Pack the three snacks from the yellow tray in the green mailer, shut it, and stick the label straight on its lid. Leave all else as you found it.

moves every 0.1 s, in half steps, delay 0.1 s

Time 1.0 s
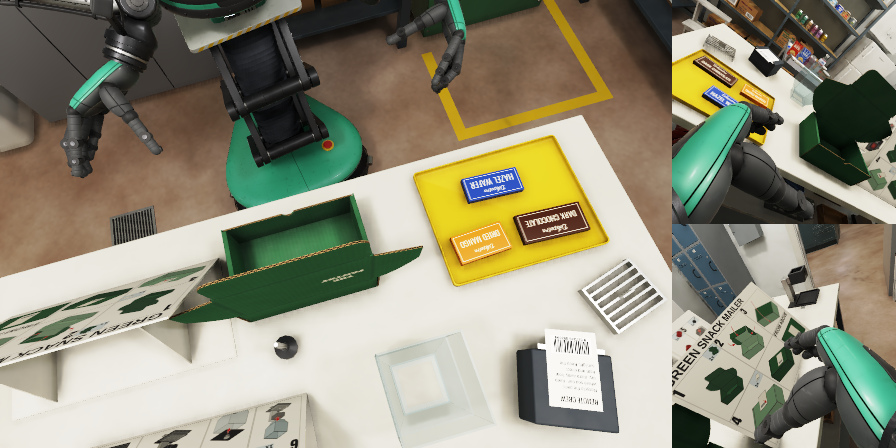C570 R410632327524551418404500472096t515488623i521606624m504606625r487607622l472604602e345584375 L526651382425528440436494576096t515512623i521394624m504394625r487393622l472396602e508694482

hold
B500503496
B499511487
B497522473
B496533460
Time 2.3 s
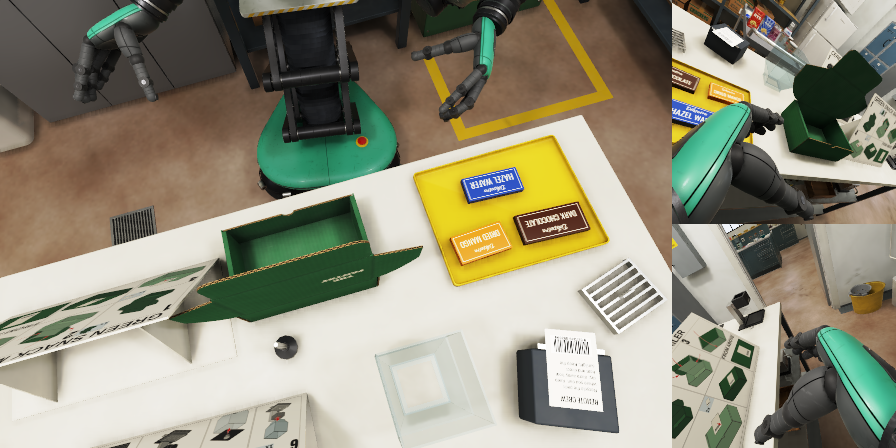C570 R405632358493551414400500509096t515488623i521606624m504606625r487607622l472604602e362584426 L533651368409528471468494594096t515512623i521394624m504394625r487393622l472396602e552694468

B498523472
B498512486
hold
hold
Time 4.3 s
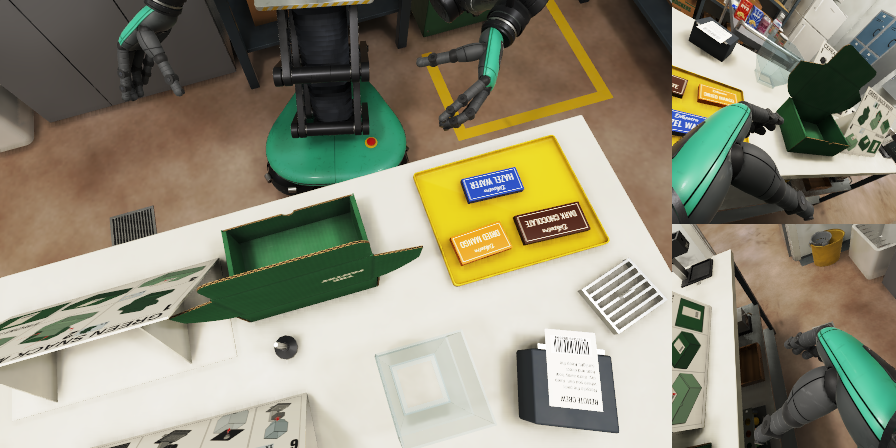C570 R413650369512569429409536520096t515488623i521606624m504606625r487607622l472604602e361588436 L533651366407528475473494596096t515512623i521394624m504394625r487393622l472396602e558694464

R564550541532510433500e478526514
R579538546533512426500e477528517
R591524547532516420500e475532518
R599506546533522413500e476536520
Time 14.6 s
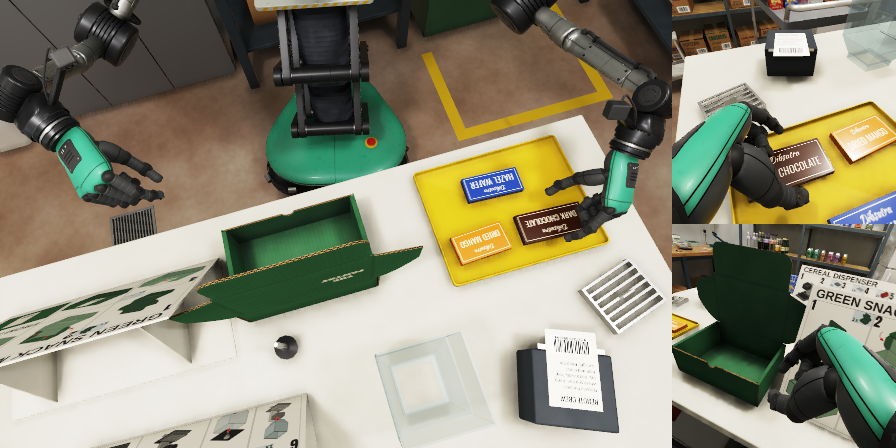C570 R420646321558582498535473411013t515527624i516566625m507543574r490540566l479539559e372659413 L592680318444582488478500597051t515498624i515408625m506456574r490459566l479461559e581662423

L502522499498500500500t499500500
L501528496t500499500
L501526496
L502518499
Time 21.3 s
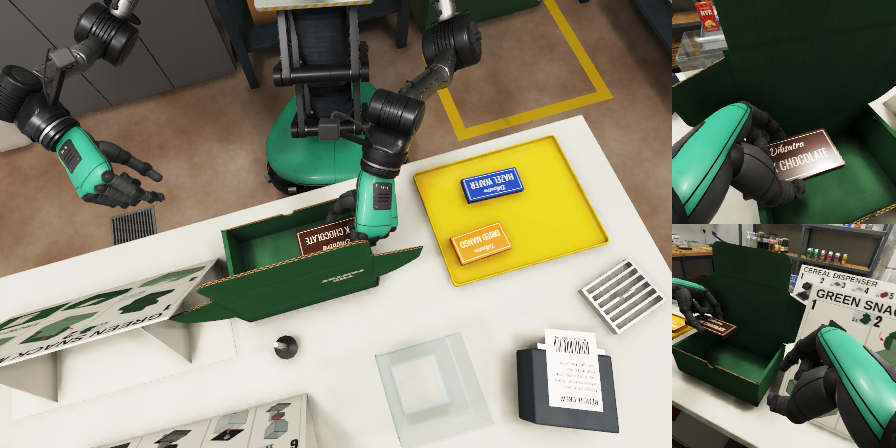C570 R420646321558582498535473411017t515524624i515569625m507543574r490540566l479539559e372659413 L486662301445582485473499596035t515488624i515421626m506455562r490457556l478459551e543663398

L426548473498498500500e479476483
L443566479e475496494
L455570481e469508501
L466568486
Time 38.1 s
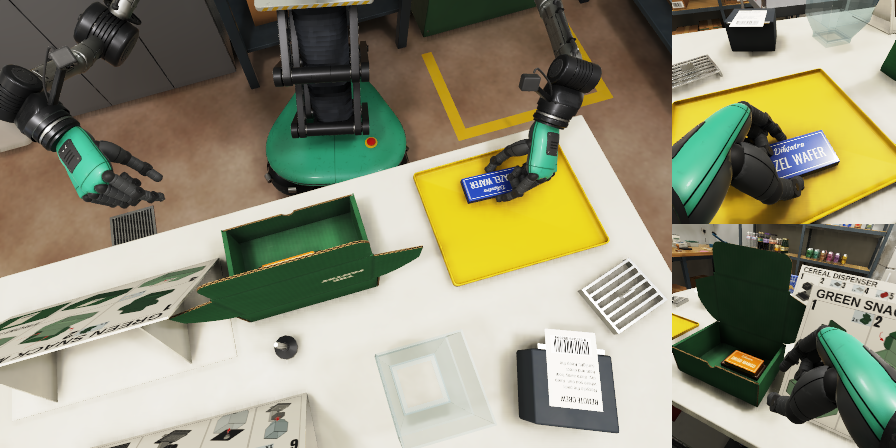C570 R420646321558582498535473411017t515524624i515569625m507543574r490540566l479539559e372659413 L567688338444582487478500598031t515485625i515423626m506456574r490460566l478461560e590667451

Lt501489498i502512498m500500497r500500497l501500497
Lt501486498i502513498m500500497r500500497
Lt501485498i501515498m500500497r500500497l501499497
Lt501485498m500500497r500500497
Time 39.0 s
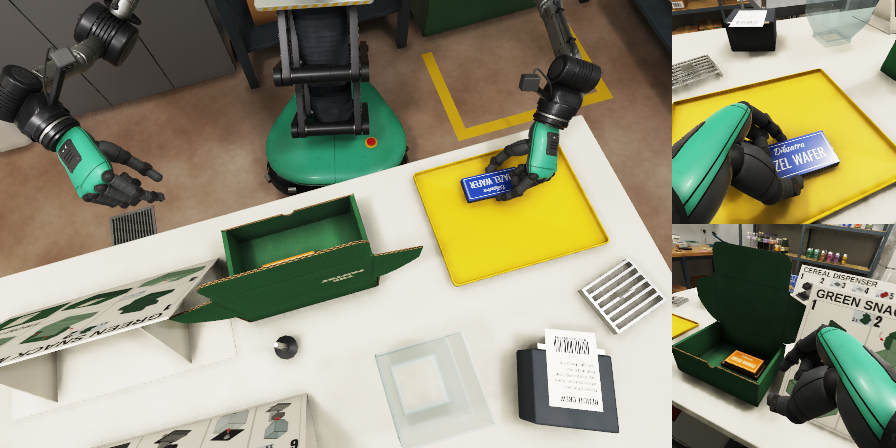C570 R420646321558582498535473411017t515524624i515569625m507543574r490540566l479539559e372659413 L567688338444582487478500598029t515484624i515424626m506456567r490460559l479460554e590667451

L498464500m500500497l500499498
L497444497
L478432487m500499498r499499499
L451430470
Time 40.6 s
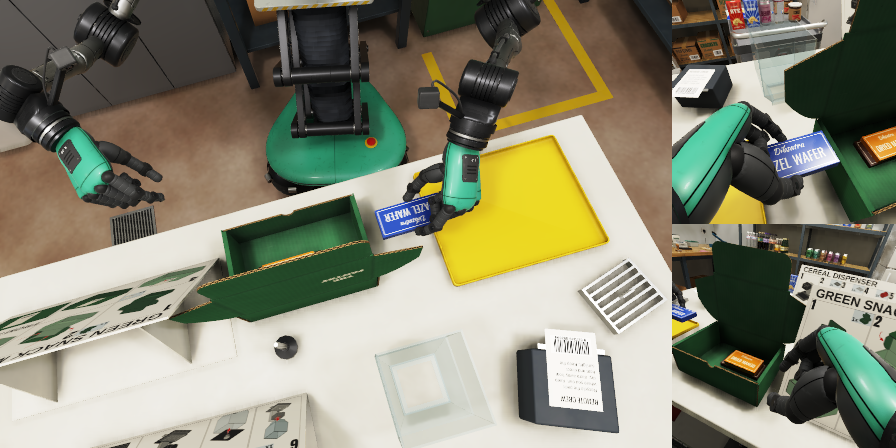C570 R420646321558582498535473411017t515524624i515569625m507543574r490540566l479539559e372659413 L524660312445582484472500596029t515484624i514424626m506455562r490457556l478459551e573662413

hold
L481500494
L458500488
L427500479
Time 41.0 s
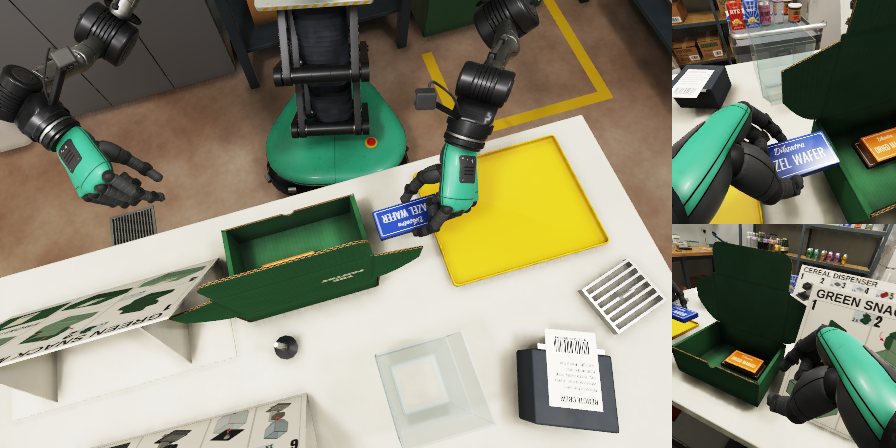C570 R420646322558582498535473411017t515524624i515569625m507543574r490540566l479539559e372659413 L520661311445582484472500596029t515484624i514424626m506455562r490457556l478459551e570663411

L406500472
L394500469
L392500469
L392500469
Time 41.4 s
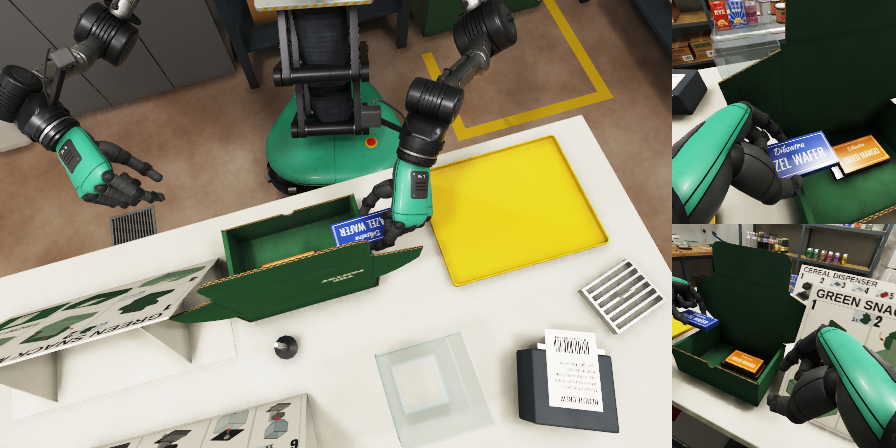C570 R420646321558582498535473411017t515524624i515569625m507543574r490540566l479539559e372659413 L500661305445582484472500596029t515484624i514424626m506455562r490457556l478459551e557662402

L394502469
L402516471
L412530473
L428546475
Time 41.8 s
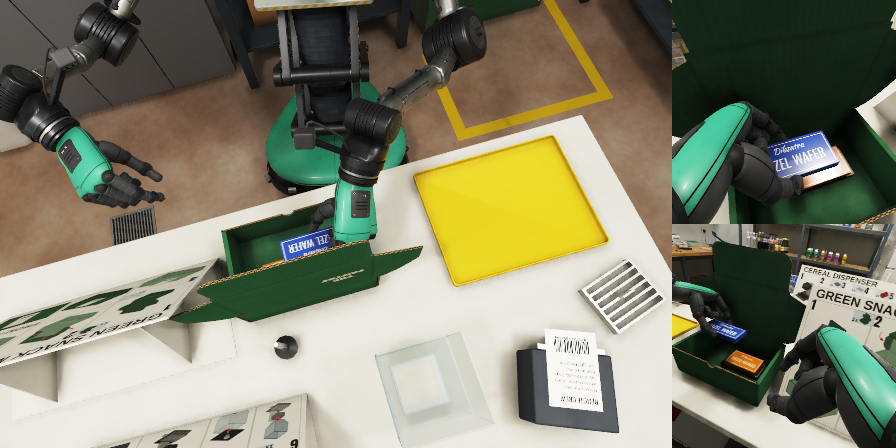C570 R420646321558582498535473411017t515524624i515569625m507543574r490540566l479539559e372659413 L479665299445582485472499596029t515484624i514424626m506455562r490457556l478459551e542659396

L443552479498500500500
L463556483e472502498
L476552490
L491544494
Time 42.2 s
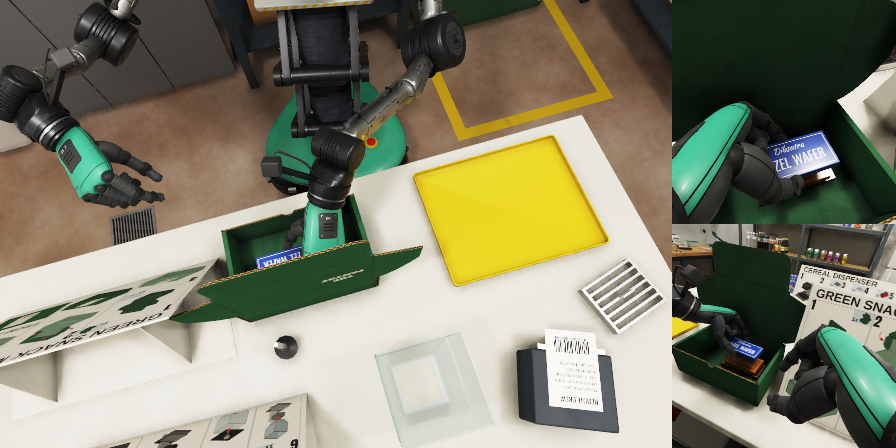C570 R420646321558582498535473411017t515524624i515569625m507543574r490540566l479539559e372659413 L470675295445582484473500596029t515484624i514424626m506455562r490457556l478459551e535659395

L496538499
L500526498
L500518500t501489498i502511498
L500508500500500500500t500496500i500504500
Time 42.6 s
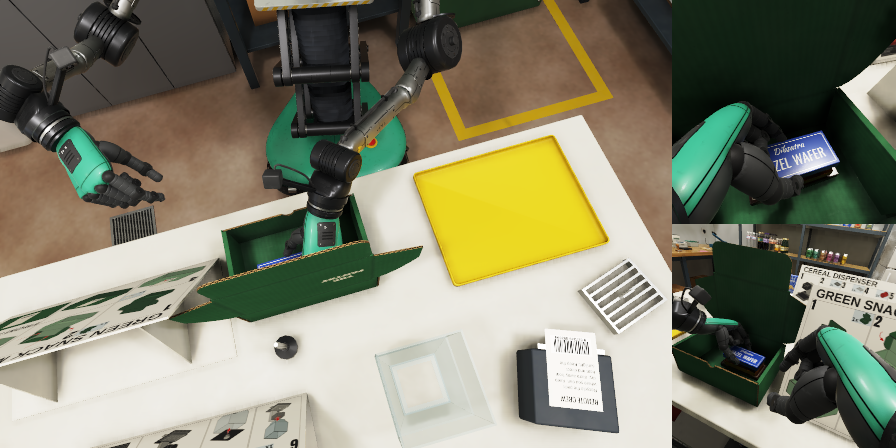C570 R420646321558582498535473411017t515524624i515569625m507543574r490540566l479539559e372659413 L470682294445582484472500596029t515484624i515424626m506455562r490457556l478459551e534661396

Lt500501500i500499500
Lt500501500i500499500
Lt500502500i500498500
Lt500502500i500498500
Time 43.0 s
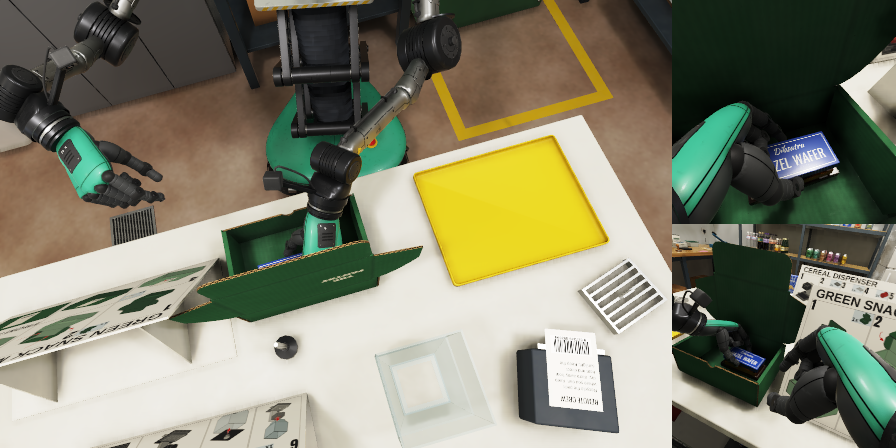C570 R420646321558582498535473411017t515524624i515569625m507543574r490540566l479539559e372659413 L470682294445582484472500596033t515486624i515422626m506455562r490457556l478459551e534662396

Lt500505500i500494500m500500502r500501501l500501501
Lt500506500i500493500m500501506r500501502l500501504
Lt500504500m500502507r500502506l500501503
Lm500501507r500501504l501501506
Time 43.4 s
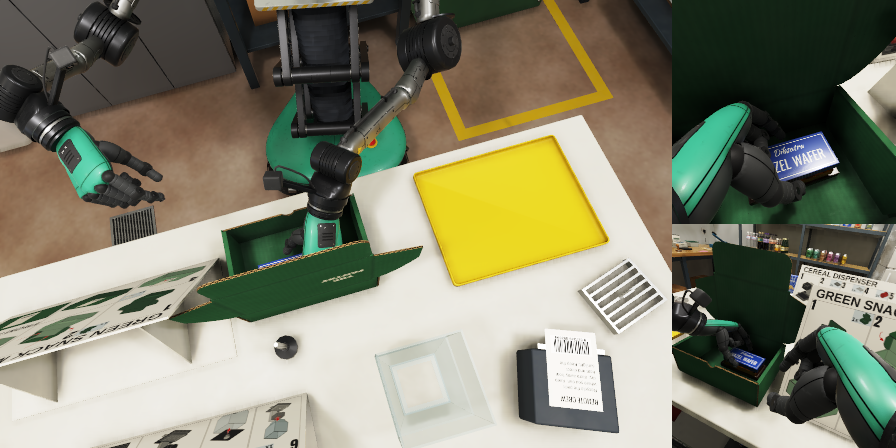C570 R420646321558582498535473411017t515524624i515569625m507543574r490540566l479539559e372659413 L470682294445582484472500596041t514491624i514415626m506456568r490458558l478460554e534662396

Lm500500506r500501506
Lr500501505l501501504
hold
Lm500500501r500500502
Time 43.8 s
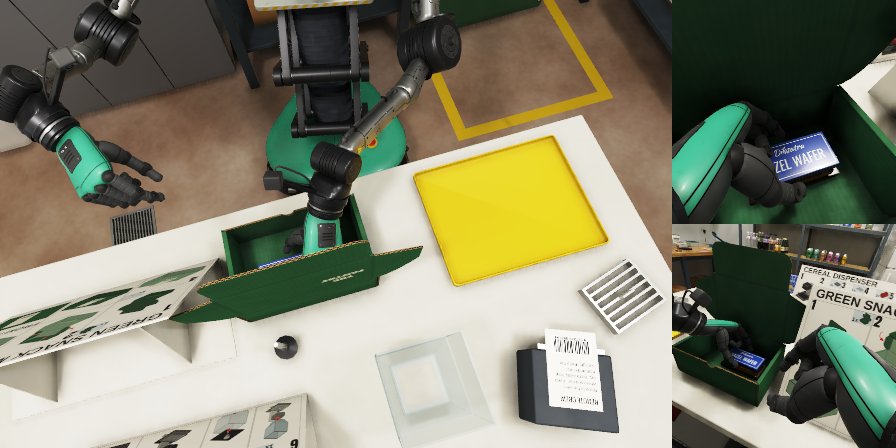C570 R420646321558582498535473411017t515524624i515569625m507543574r490540566l479539559e372659413 L470682294445582484472500596041t515492624i514415626m506457574r490460565l479461559e534662396

hold
L500498500
L500492502
L500484502
L504460507
R502500500 L513436513t500499500i500501500
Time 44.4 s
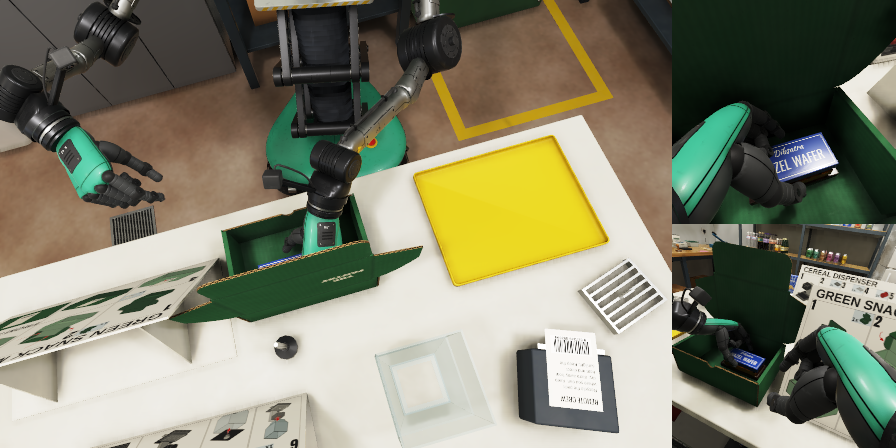C570 R420646321558582498535473411017t515524624i515569625m507543574r490540566l479539559e372659413 L470678295445582484472500596041t515492624i514415626m506457574r490460566l479461559e535661396

R516506500 L528422529t501496500i501502500
R535514498498498501500i500499500 L542424542497502497500t500498500i501500500
R559526493493498503500 L541440555488508491500t500496500i500503500
R576534489491496504500t500501500i500501500 L530460564479512485500t500494500i500507500e566518526
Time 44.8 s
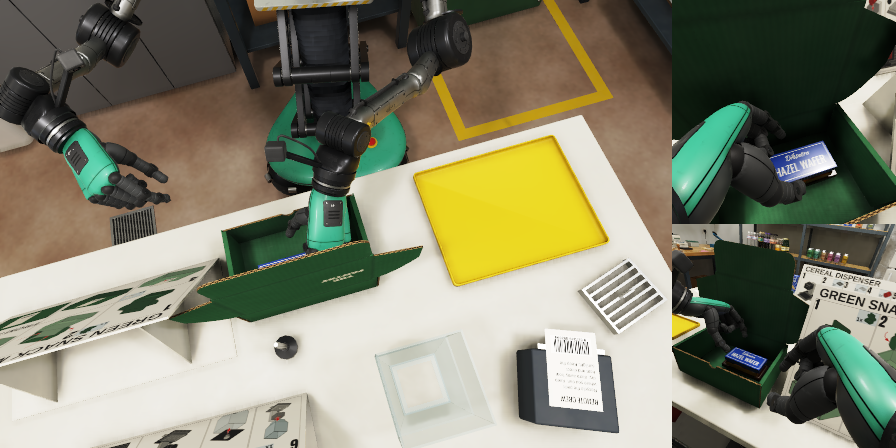C570 R425648321557582498536472411017t515524624i515569625m507543574r490540566l479539559e374661413 L476665301446582482473503596038t515489624i515416626m506457574r490460566l479461559e543661397

R587540487493496504500i499500500 L518478566473514482500t500495500
R587540489493496504500i500499500 L508490563472514481500t500496500m500500499
R584540491493496504500t500505499i500495499m500500499r500500499 L503502560471514483500t500501500i500502500m500499500
R580542492493498504500t500501500i500499500m499500500r499500500 L501508556473514484500t500495500i500506500m500500501
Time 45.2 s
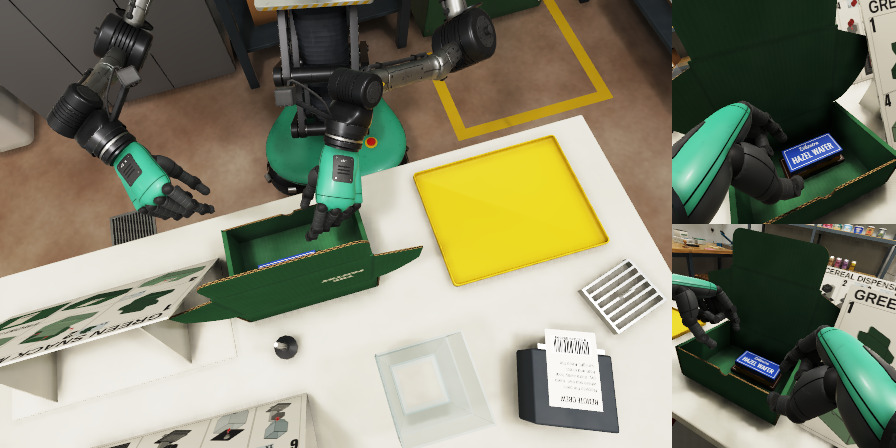C570 R442656319555583495540468414016t515525624i515569625m507543574r490540566l479539559e381666410 L479661314454584471483524596030t515484624i515422626m506457574r490460566l479461559e555666404

R567544495r500500501 L501518541484510490500t500490500m500500501
R552544498496500501500r500500501 L499520522495504497500i500506500
R535536500 L498516508t500496500i500506500
R522526501i500499500 Li500503500
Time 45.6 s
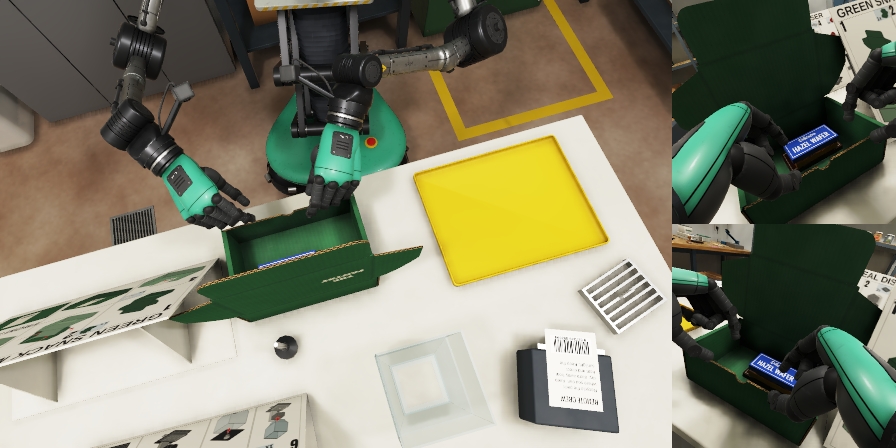C570 R455665318554584492541466416014t515526624i515568625m506543574r490540566l479540559e386670410 L479664321458584465490534593018t515475624i515429626m506457575r490460566l479461559e558669408

R510512502 Lt500495499i500507498m500500499r500500499l500500499
Lt500499500i500501500m500500499r500500501l500500501
Lt500498499i500504499r500500501l501500500
Lt501495499i501507499m500500498r500500498l500500499
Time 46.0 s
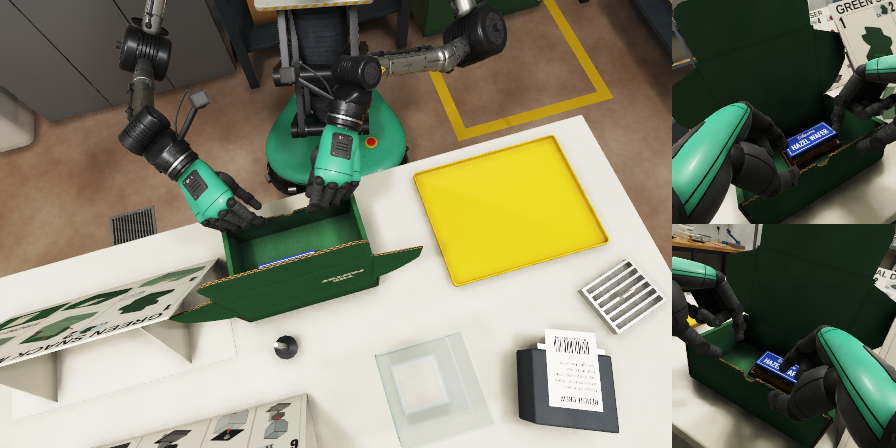C570 R457667318554584492541465416014t515526624i515567625m506543574r490540566l479540559e387671411 L479664321458584465490534594013t515473624i515433625m506457574r490460566l479461559e558669408

Rt500501500 L498502500t500501500i499500500m500500501r499500500l501500500
R500506500 L500508502t500498500i500501500m500500501r500500499l500500499
R500512500i500499500 L500516502t500501501i499496501r500500501l500500501
R500522502t500504499i500496499m500500499r500500499 L500526502
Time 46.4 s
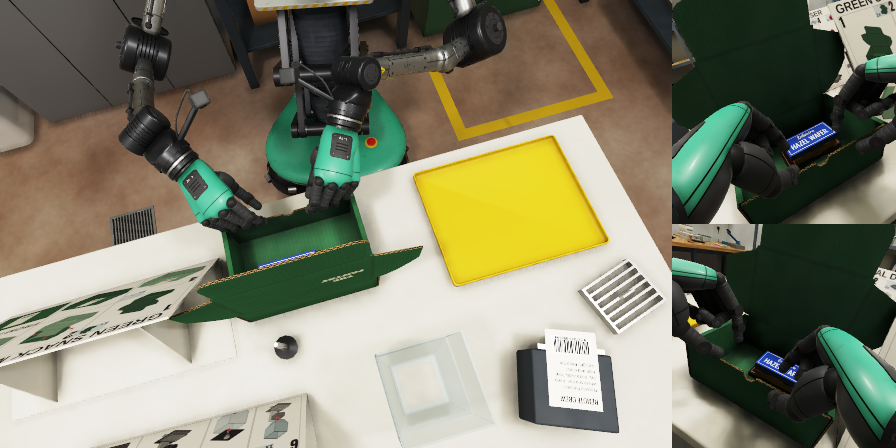C570 R457668318554584492541465416013t515527624i515567625m506543574r490540566l479540559e387671411 L479666321458584465490534594010t515472624i515436625m507457574r490460565l479461559e558670409

R500526502502500500500t500501500i500498500m500501500 L499534504499500498500t500501500i500499500r500500501
R498524501t500504499i500497499 L499532504
R500518502t501508498i501493498m500500498r500500498l500500498 L500522502
R500510502t500499500i499500500m500500501r500500501l500499500 L500512502
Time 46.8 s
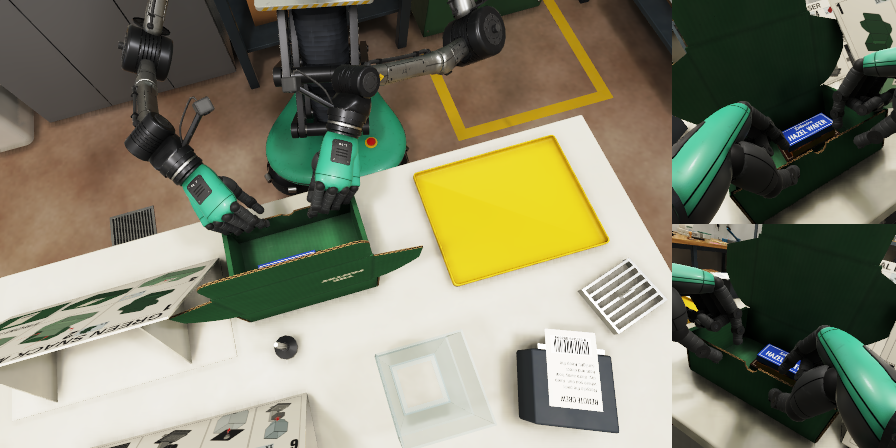C570 R457673318554584493541466415009t515530624i516564625m506544574r490540566l479540559e387673412 L479672321459584465491535593011t515472624i515435625m506457574r490460566l479461560e559672411

Rm500500501r500500501
Ri499504501l500500501
Rt500500501i500500501 Lt500498500i500501500
Rt500504500i500496500 Lt500496500i500503500
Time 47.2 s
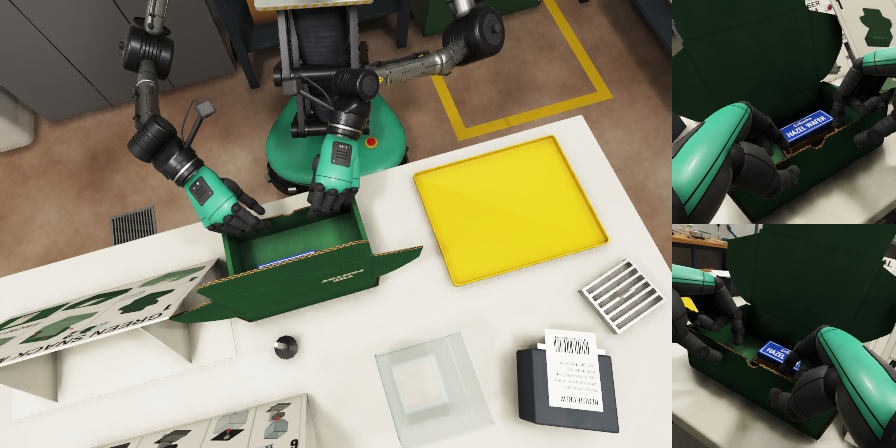C570 R457674318554584493541466415011t515529624i515565625m506544574r490540566l479539559e387673413 L479673322459584465491534593011t515472624i516435625m506457574r490460566l479461560e559672411

Rt500505500
Rt500505500i501494500 L500500500t500497500i500503500
Rt500504500 Lt500497500i500504500
Rt500504500i500499500
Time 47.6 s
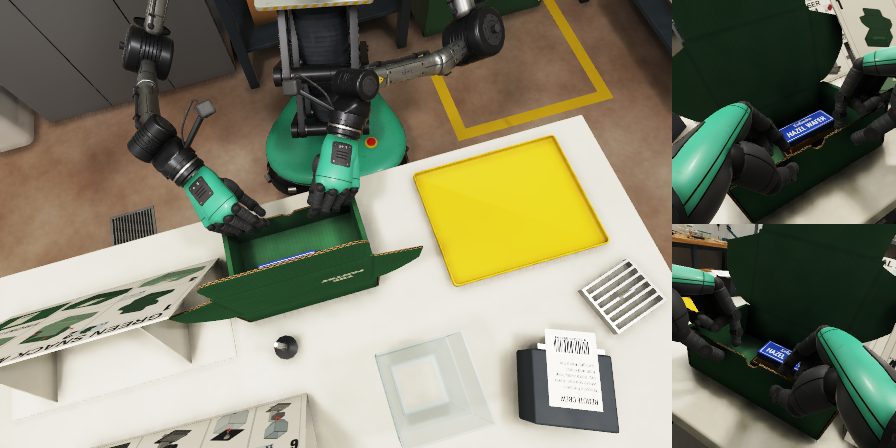C570 R457674318554584493541466415002t515535624i516561626m506544574r490540566l479539559e387673413 L479673322459584465491534593005t515468624i516439625m506457574r490460566l479461560e559672411

Rt500504500i500501499 Lt499497500i500504500
Rt500504500 L500498500t500497500i501504500
Rt500504500 Li501504500
Rt500504500i500501500 Lt500497500i500504500
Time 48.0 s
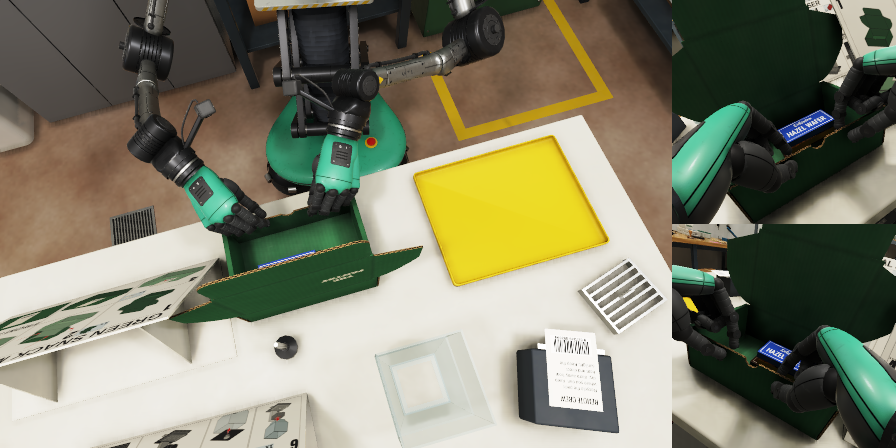C570 R457674318554584493541466415000t515539624i516562625m506544575r490540566l479539559e387673413 L479673321459584465491534593000t515465624i516444625m506457574r490460566l479461560e559672411

Lt500502500i500504500
Rt500504498i500496499m500500499r500500499 Lt500502500i500504500
Rt501509496i501489497m500500497r500500497l500500498 Lt500497499i500502499
Rt501514494i502484495l501500497 Lt501490498i501507497m500500498r500500498l500500498
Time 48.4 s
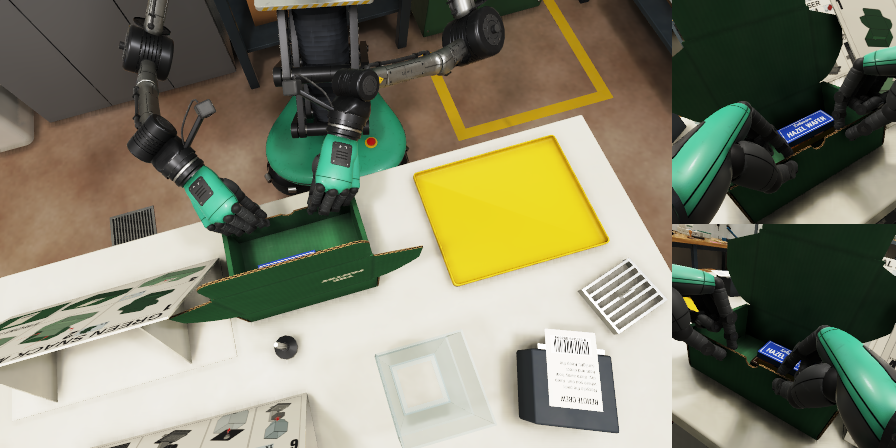C570 R457674318554584493541466415000t516544623i516560625m506544573r490540565l479539559e387673413 L479673321459584465491534593000t515466624i517448625m506457574r490460566l479461560e559672411

Rm500500497r500500497 Lt501484495i502512494m500500497r500500497l501500497
Rm500500497r500500497l501501497 Lt501484495i502513494m500500497r500500497
Rm500500497r500500497 Lm500500497r500500497l501499497
Rm500500497r500500497l500500498 Lm500500497r500500497
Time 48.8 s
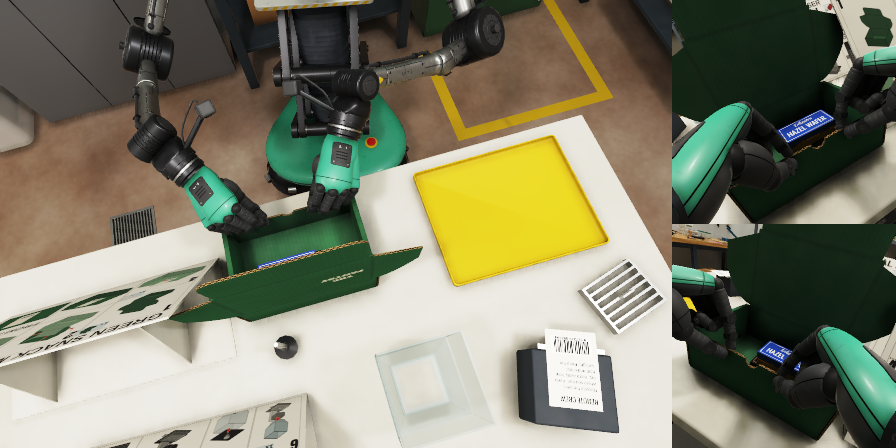C570 R457674318554584493541466415000t516545623i516559625m506544569r490540561l479540555e387673413 L479673321459584465491534593000t516463624i517449624m507456570r490460562l479460556e559672411

Ri502486495m500500497r500500497l500500498 Lt501485495i503514494m500500497r500500497l500500498
Lm500500497r500500497l500500498
Rm500500497r500501498l500501498
Lm500500497r500499497l500499498
Rm500500497r500501498
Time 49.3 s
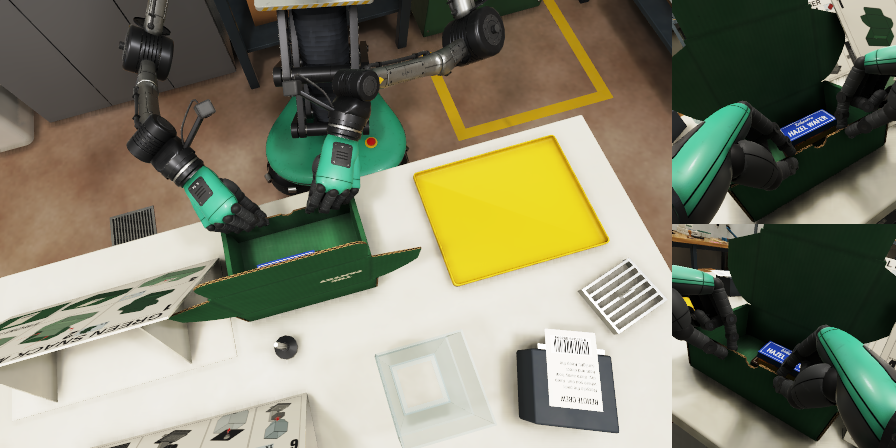C570 R457674318554584493541466415000t516545623i516558625m506544565r491541558l479541552e387673413 L479673321459584465490534593000t517463624i521448625m507456566r490459558l479460553e559672411

Li498515493m500500497l500499498
Rm500501498r499501499l500501499
R507500504 L503498503m500499498r500499499l500499499
R513500505 L511498505e516494504
R523500507r500502499 L523500507t501487495i502513494r499499499
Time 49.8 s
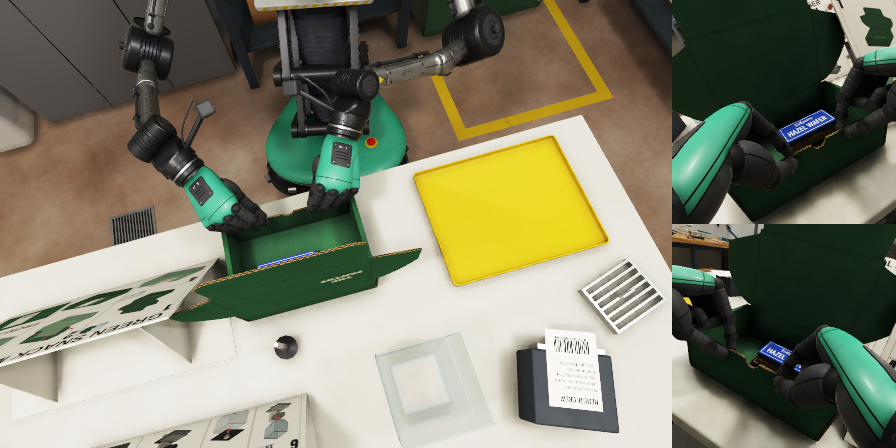C570 R457674318554584493541466415000t516545623i516558625m506545563r490542556l478542551e387673413 L480673322459584465490534593000t516462624i517448625m507456563r490459557l478459551e560672412

R531500507 L531498507t501489496i502511495r499498499
R535500508t500509496i502489496 L535498508t501490497i502510496
R537500510t500511495i502487495 L537498510500502500500t500495499i501506498
R536500514500504500500t500512495 L536498512500504500500
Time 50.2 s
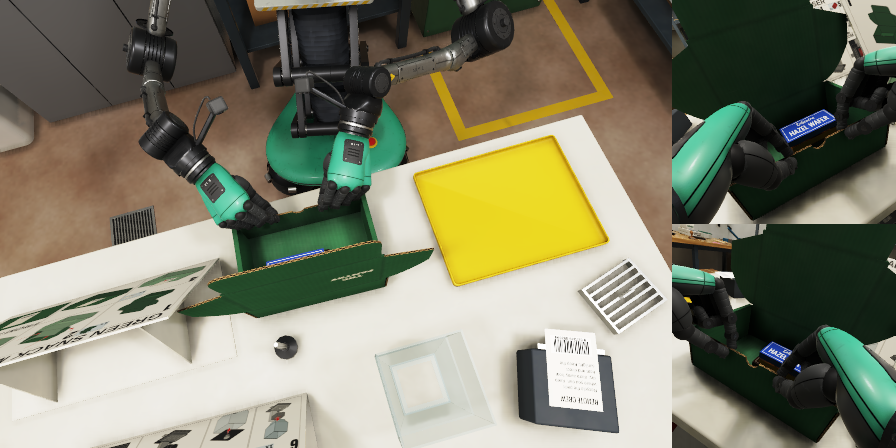C570 R463674320554584493541466415000t516545623i516558625m506545563r490543556l478542551e389674412 L486673323458584465491534593000t516462624i517448625m507455563r490457556l478458551e566671415

R533500518500508500500t499507497i501492497 L534500512500508500500m500500501r500500501
R528500523500510500500t499509497i502490497 L530500513500510500500
R523500524500510500500t499510496i502488496 L526500512500512500500
R517502524500512500500t500512495i502486495 L520500511500512500500
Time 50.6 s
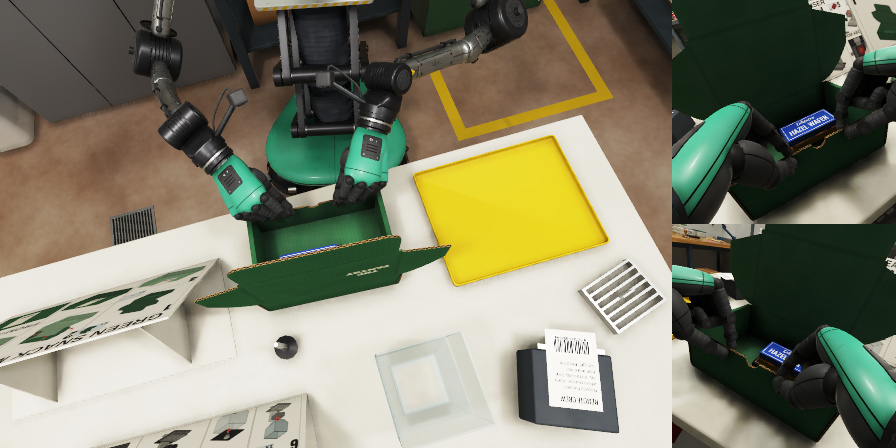C570 R469673324554584490536466413000t516545623i516559625m506545563r490543556l478542551e391677414 L492673326457584467496535594000t516462624i516447625m507455563r490457556l478458551e572669419

R511502523500514500500 L512500509500514500500
R503502523500516502500t500512495i503485494 L504500507502516500500
R499502522500516502500 L499500506502518500500
R494502517500516500500 L495500503500516500500
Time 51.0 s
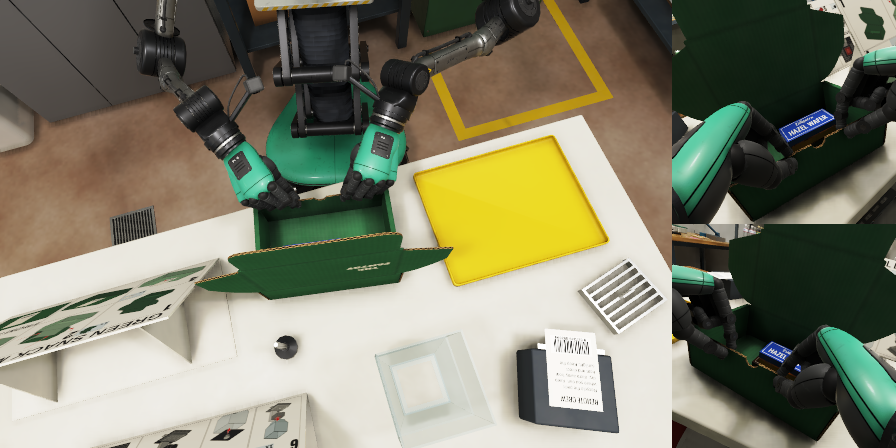C570 R471673328552584484527466410000t516546623i516559625m506545563r490543556l478542551e391680418 L494673328453584472506534594000t516463624i517448625m507455563r490457557l478458551e576667421

R491502512500514500500 L492500500500514500500t500492497i502508497
R490502510502510500500 L490500498500512500500i501508497r500500499
R490502506502508500500 L491498496500508502500i501508497m500500499
Lt499492497
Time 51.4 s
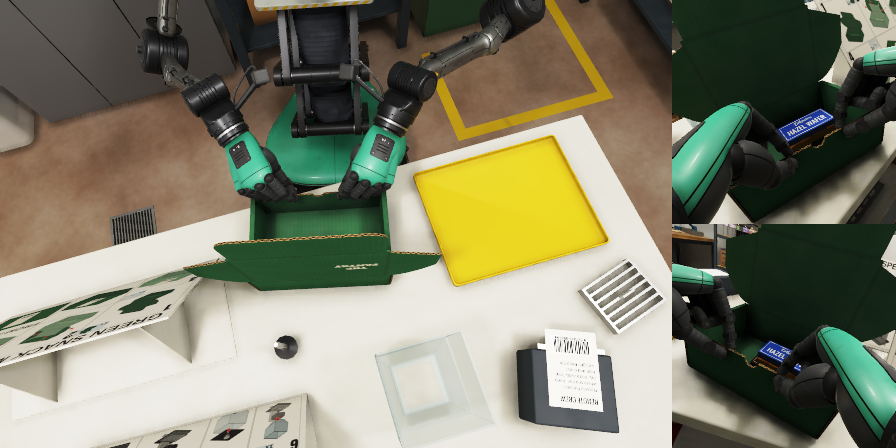C570 R469673330551584479518466408000t517546622i517559625m506545563r490543556l478542551e390682420 L492673328451584477514534593000t516463624i517448625m507455563r490457556l478458551e577665420

R498500501 L498500500500502500500t499491497i501508497
Rt499510496
hold
Rt499508497i501488496 Lt500488496i502510496
